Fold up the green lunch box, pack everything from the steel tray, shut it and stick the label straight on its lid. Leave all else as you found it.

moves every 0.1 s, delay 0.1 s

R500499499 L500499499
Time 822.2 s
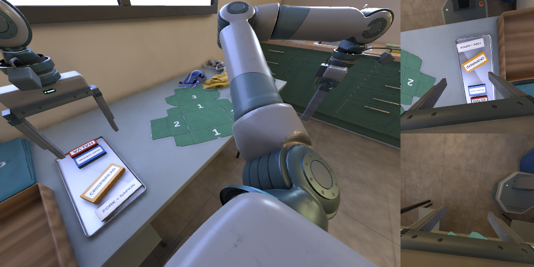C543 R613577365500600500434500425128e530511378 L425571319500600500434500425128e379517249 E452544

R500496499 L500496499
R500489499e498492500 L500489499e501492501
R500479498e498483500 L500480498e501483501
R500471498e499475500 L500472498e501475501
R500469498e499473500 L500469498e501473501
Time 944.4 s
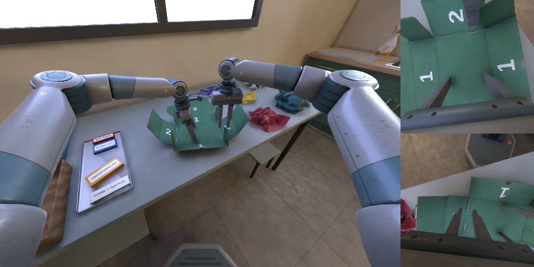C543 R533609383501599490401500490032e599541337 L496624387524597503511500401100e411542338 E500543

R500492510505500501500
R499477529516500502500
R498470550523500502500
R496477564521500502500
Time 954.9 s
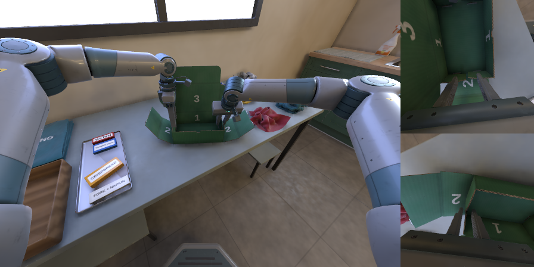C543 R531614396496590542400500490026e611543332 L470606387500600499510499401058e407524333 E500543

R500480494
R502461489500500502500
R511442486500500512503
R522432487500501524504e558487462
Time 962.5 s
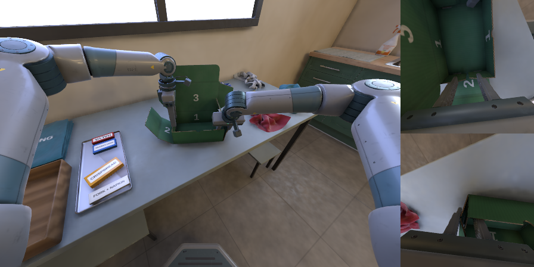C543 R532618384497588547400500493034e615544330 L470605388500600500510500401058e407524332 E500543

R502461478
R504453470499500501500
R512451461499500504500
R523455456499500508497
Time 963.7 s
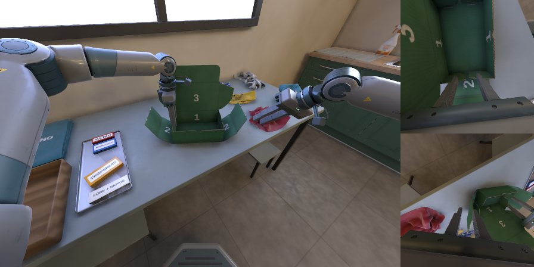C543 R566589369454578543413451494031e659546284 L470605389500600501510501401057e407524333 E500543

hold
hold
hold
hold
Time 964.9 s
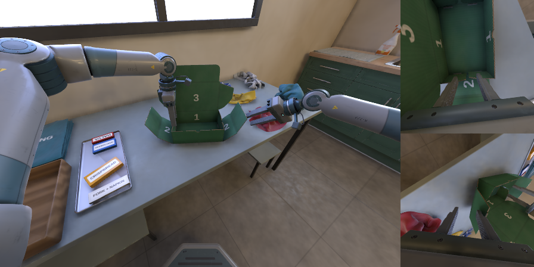C543 R561603387437565543426433495054e656556291 L470605388500600501510501401057e407524333 E500543

R464508498e490501516
R461506497500500502506e487503519
R454501497500500502500e484500524
R450497496500500502500
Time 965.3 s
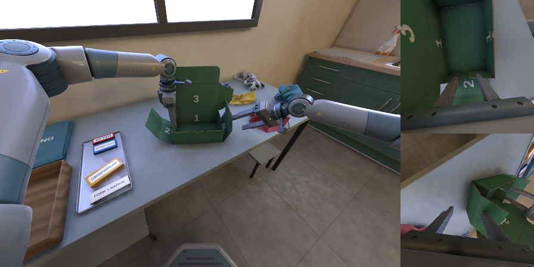C543 R551607387436564543427431495085e652558296 L470606388500600501510501401057e407525333 E500543

R450494496
R455493497500500500495
R461494497500500498500
R466497497501500493492
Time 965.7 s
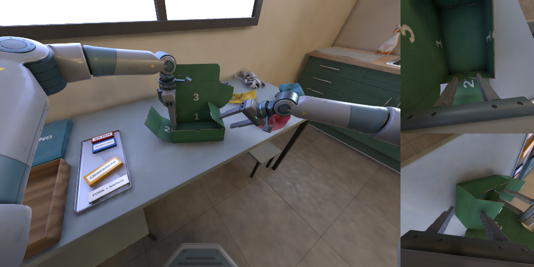C543 R535603385435563543429430495080e646555305 L470604388500600501510501401057e407524333 E500543

R472507498501500484500
R479518498502500476503
R486526499502500468500
R491528500502500466496
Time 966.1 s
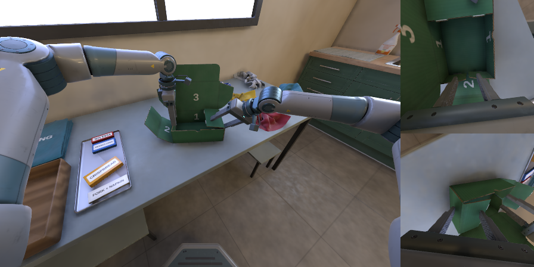C543 R526604385445571544419441494075e637551315 L470604389500600501510501401057e407524333 E500543

R495521500501500474500
hold
hold
hold
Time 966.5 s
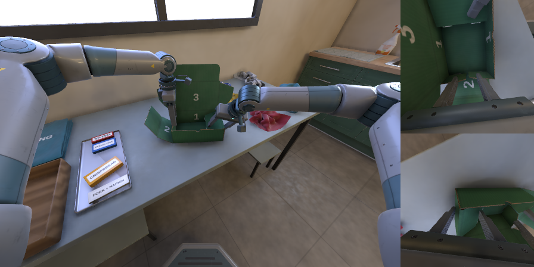C543 R524611385471584546405470494072e624544325 L471604388500600501510501401057e407524333 E500543

hold
hold
hold
R500504500500499496500
R502506500500500492490
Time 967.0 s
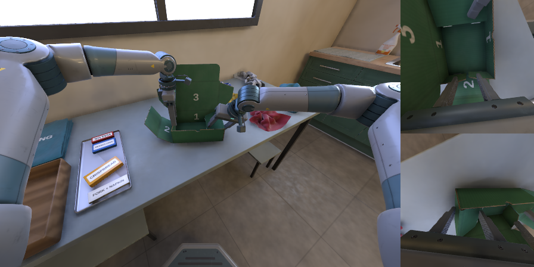C543 R524611385470584545405470494072e623544325 L471604388500600501510501401057e407524333 E500543

R505508501501500487500
R506509501501500485481
R507511501501500485500
R506511500500499487490
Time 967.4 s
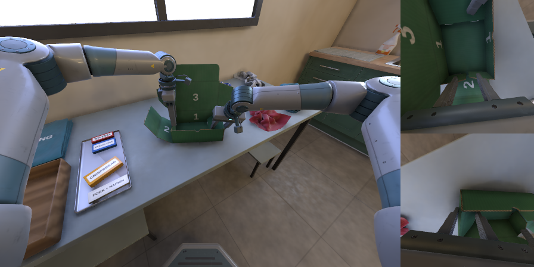C543 R526613385483587547401484493049e618542328 L470604389500600501510501401057e407524333 E500543

R508510500500500490489
R507509500500500492490
R510507501500500493490
R511504501500500494500
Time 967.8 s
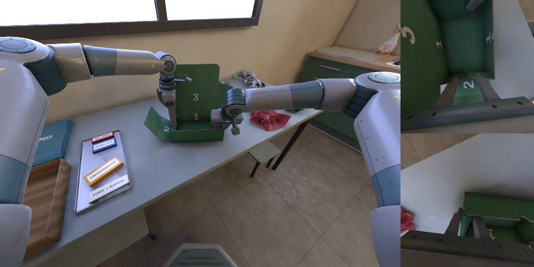C543 R529616385493588547400496493029e613540331 L471604388500600501510501401057e407524333 E500543

hold
R509503500
R507503500500501498470
hold
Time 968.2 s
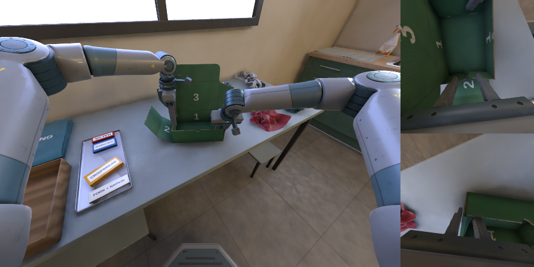C543 R530616385496588547400499492030e613539331 L471604388501600501510501401057e407524333 E500543

hold
hold
hold
hold
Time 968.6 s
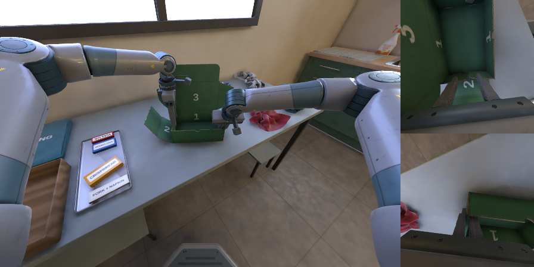C543 R531616385496588548400499494009e613539331 L470604389500600501510501401057e407524333 E500543

R500504500
R500502500
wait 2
R500504500 L499506497
R500507500 L499498497
L499483497
L503470498500500499479
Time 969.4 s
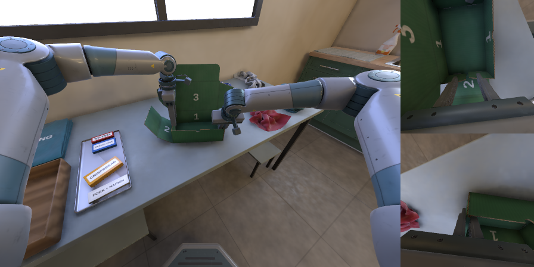C543 R531616385497588548400501493009e613539331 L470604388500600500510500401058e407524333 E500543

L525468501501501496500
L550478503501502494474
L570489504501502491500e541502514
L577494505501502491491e547505515
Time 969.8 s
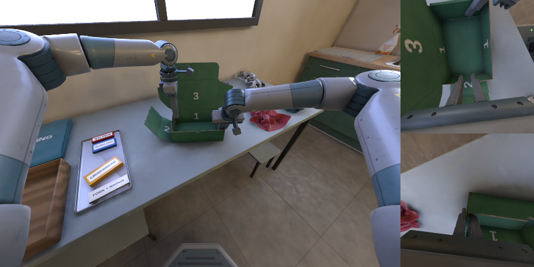C543 R531616385497588548400501493009e613539331 L477595388504600501509500400018e411520333 E500543

L577497505501502492500e552506514
L576500505500501495492
L575504505500501497500
L573509505
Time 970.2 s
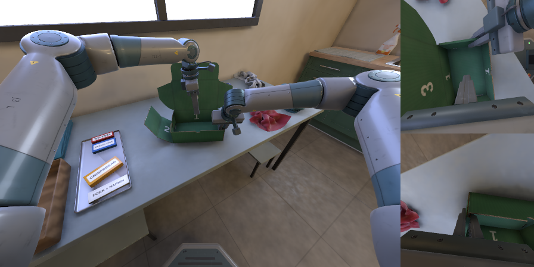C543 R531616385497588548400501493009e613539330 L503594390512599501507500400000e428522337 E500543

L565518505
L553526504501500499500
R500509500 L533527502
R500510500 L515524501
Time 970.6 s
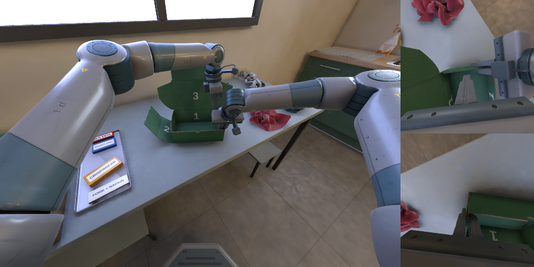C543 R531616385497588548400501493009e612539330 L526599392513599500507499400000e449527340 E500543

R500511500 L503520500
R500512500 L500523500
L500526500
L500529500
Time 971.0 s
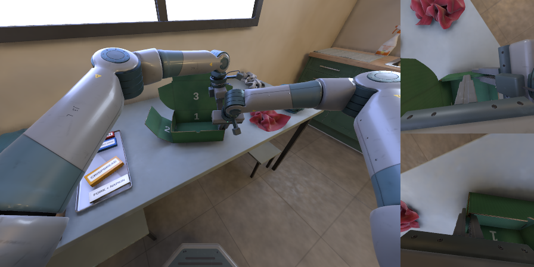C543 R532616386497588548400501493009e613540331 L530602393514599502507501400000e453530342 E500543

L501530500
L501531500
L501531500
hold
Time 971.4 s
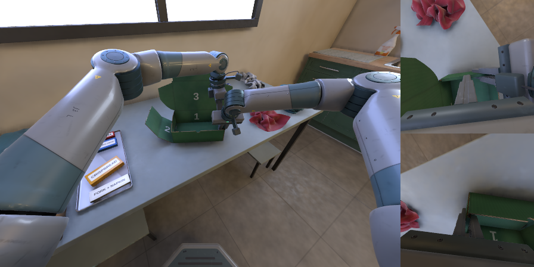C542 R532617387498588548400501493009e613540332 L530603394515599502507501400000e452531343 E500543

hold
hold
hold
L501531500
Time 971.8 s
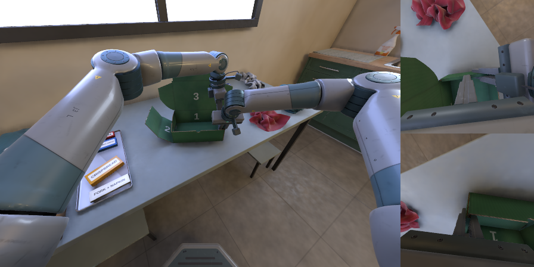C542 R532617387497588548400501493009e613540332 L530603394515599502507501400000e452531343 E500543

L501532500
hold
hold
hold
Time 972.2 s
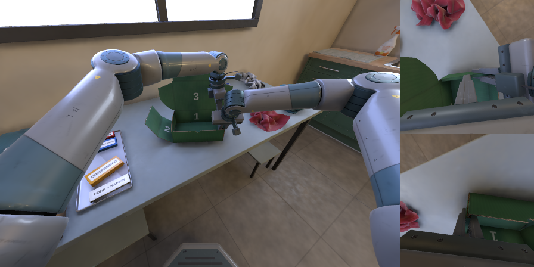C542 R532617387497588548400501493009e613540333 L530603394516599502507501400000e452531343 E500543

hold
hold
hold
hold
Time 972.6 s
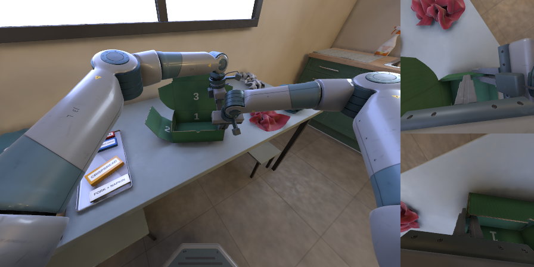C542 R532617387497588548400501493009e613540333 L530603394516599502507501400000e452531343 E500543

hold
hold
hold
hold
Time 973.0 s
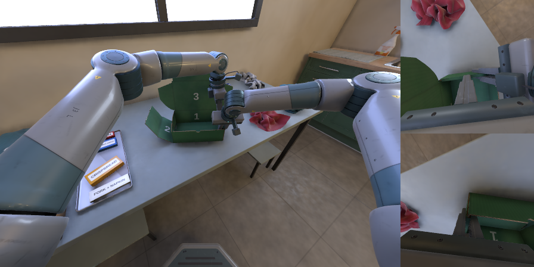C542 R532617387497588548400501493009e613540332 L530603394516599502507501400000e452531343 E500543

hold
L501532500
L501533500
hold
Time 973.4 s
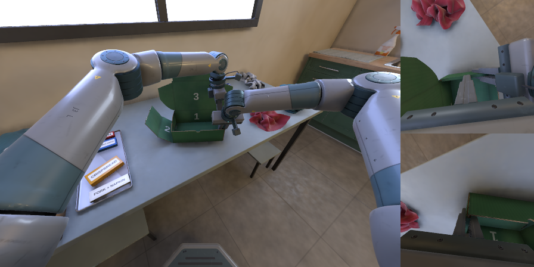C542 R532617387497588548400501493009e613540332 L530603394516599502507501400000e452531343 E500543

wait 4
L501516501
L501500501
L500485501
L495474500500500501513
L473472495501500502500e477477496
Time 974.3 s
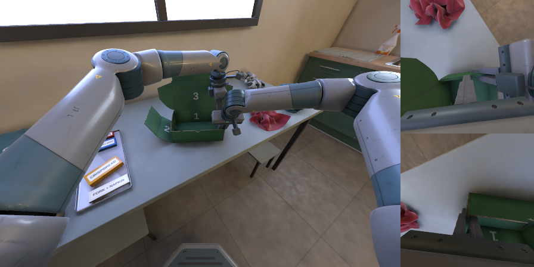C543 R531616386497588548400500493009e613540331 L530602393514599500507499400000e453530341 E500543

L446481490501500503515e452477496
L428491488500500504500e438482495
L421496487499500504513e434487493
L421498487499500505500
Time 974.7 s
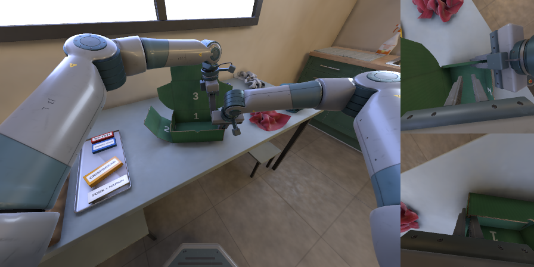C543 R531617385497588548400500493009e612539331 L519595391512599502507501400027e440523339 E500543

L421500488499500505511
L421504493499500506500
L422509499499500506507
L431521503499500505500
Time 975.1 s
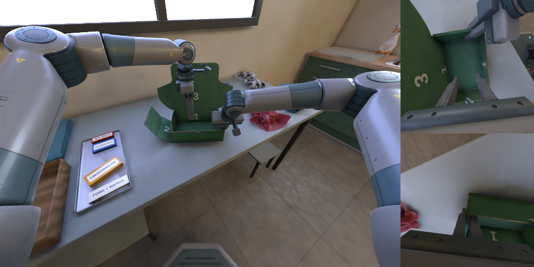C543 R531617385497588548400500493009e613540331 L490595387506600501507501400051e418520335 E500543

L443531504499500504500e469515494
L463532502499500503500
L482526501
L495520500
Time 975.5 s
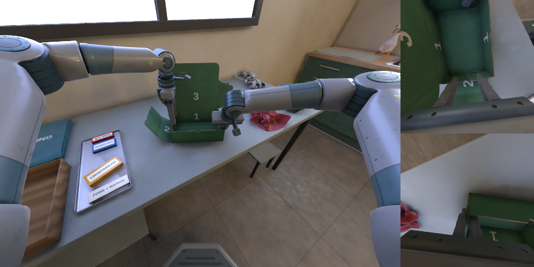C543 R531617385497588548400501493009e613540331 L469603388501600500507500400058e406523332 E500543

L499522499
L499526499
L499529499
L499529499
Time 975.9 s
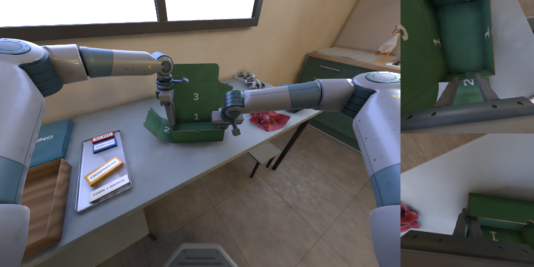C543 R531617386497588548400501493009e612540332 L468604389500600502507502400054e405525333 E500543

hold
hold
hold
hold
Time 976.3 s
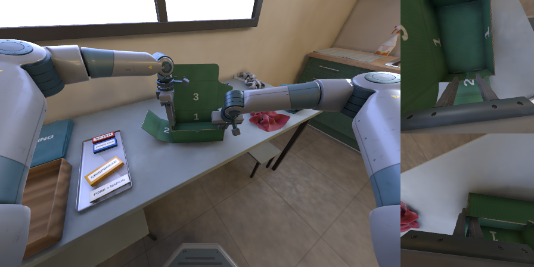C542 R531617387497588548400501493009e612540332 L468604390500600502507502400053e405525334 E500543

L499515498
L499500498
L499486498
L498472498500503499493
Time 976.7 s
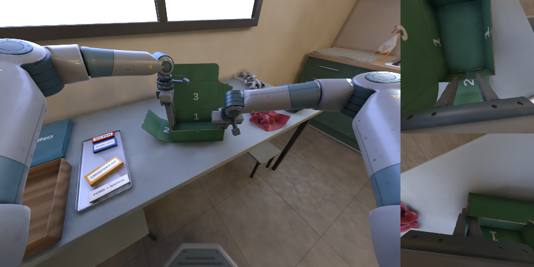C543 R531617386497588548400501493009e612540332 L468604389500600501507501400055e405524333 E500543

L491461497510515498500e477479483
L481457493520530497482e452477468
L473458491528540497500
L470460490530545496493
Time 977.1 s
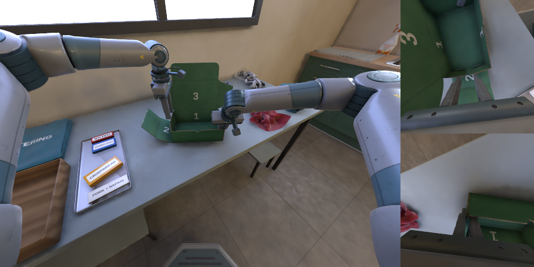C543 R531617385497588548400501493009e612539330 L465593387502599510492510401038e398518327 E500543

L470464490531545496500
L467471490530545496500
L457486489527541497500
L447501488524536497500e430546432
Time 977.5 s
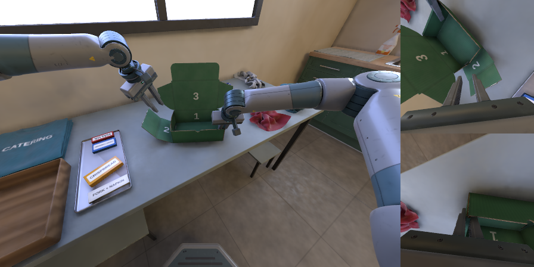C543 R531617385497588548400501493009e613540331 L455581384520590540447544428031e372520309 E500543

L441513488522532498500e439548430
L441519488520530498500e450548432
L448528489518527498500e462543439
L457538490516523497500
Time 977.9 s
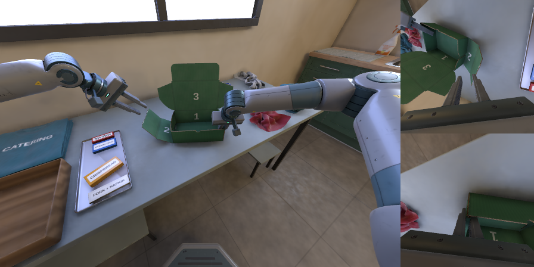C543 R532617385498588548400501493009e613540331 L437583380541576550427560468031e350536285 E500543

L476551494512516497500
L494560497507509497500
L505550499
L506529499501501499500
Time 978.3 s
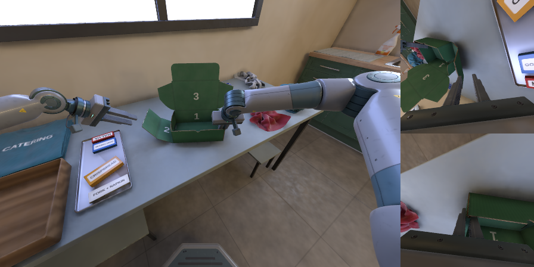C543 R532617386498588548400501493009e614540331 L426598378555566551425566494031e344548273 E500543

hold
hold
hold
hold
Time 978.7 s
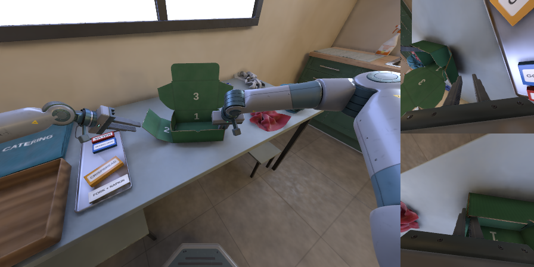C543 R532617385498588548400501493009e613540331 L427606378556565551426567495031e343550273 E500543

L512502501500500499500
L523504502500500499519
L533504502500500499500
L535501502500500499533e510494523
L536499502
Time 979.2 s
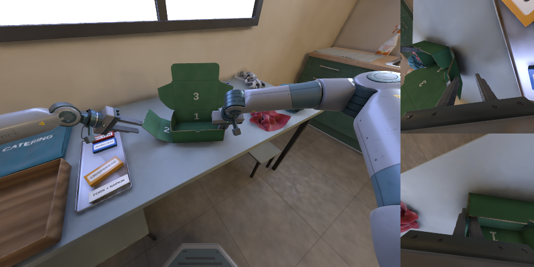C543 R532617385498588548400501493009e613540331 L431607378557565551426568495050e345551277 E500543

L538497502500500498513
L541496502
L544495503500500498500
L548494503500500498500
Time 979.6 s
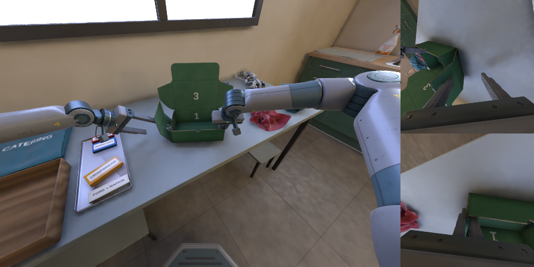C543 R532617385498588548400501493009e613539331 L445606379558564551428569495085e348548285 E500543

L551494503500500498500
L550494503e522498535
L546494502500500500495e522497533
L539494502500500502500e523493531
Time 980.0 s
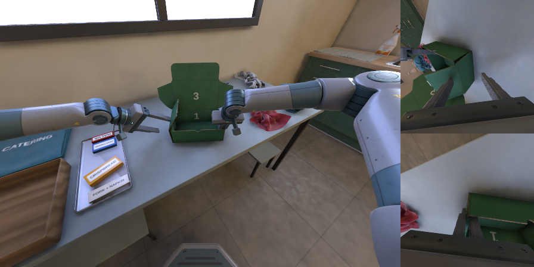C543 R532617385498588548400501493009e613539331 L459604380559563551429570495085e355548296 E500543

L534497502500500506493e524493531
L527507501499501515500e533486537
L520518501498501524500
L513525500498500532500
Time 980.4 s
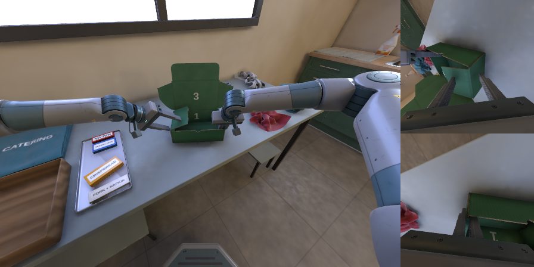C543 R532617385498588548400501493009e613540331 L473603381555566551425566495072e363546306 E500543

L508527500498500535500
L506522501498500526500
L503514501499500514497
hold
